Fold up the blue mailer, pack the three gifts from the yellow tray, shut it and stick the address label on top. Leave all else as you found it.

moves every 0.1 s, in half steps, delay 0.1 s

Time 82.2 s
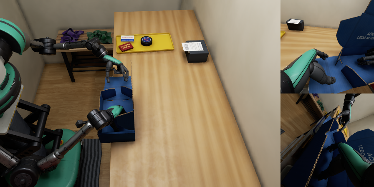C551 R474722391538592499503500600092t515493625i524601625m506600626r490540566l479539559e392707328 L468715452506571430401496487067t515490625i523406628m506410625r490460565l479461558e365708513

R498524498 L500504488t500508499i500501498m501499500l500500501
R500528500 L503506486r500500501
R500534500i501499500 L503506486t500499500i500499499m500501500
R502532500496502504500 L505508486500500502500t500486500i500502500m500507499r500500498l500500499
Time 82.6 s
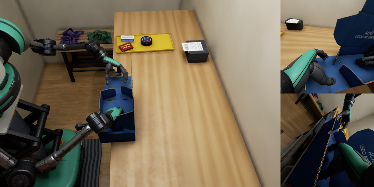C551 R474724391539592501503497600092t514493625i521602625m506600626r490540566l479539559e390708328 L467716449506571430401497487075t515498624i523407626m507408625r490460566l478461560e366709511

R504530502 L506508488t500498500i501500500m500502500r500499500l501500500
Rt502500500i503498501 L508508488t500497500i500504500m500504500
Rt503501500i504498501 L508508488t499500500m500504501r500500501
Ri504498501 L508508488i500503500
